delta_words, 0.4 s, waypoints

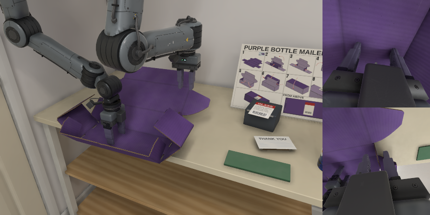R 82 377 872, 0 100 0, 91 0 -41, 32. L -194 552 804, 0 100 0, -41 0 -91, 68. Base. Camera 567, -2 47 88, 100 3 0

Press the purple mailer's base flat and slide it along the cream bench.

R right 1 up 1 away 1 tipaway 0 L right 45 down 6 away 110 tipaway 0 open 1
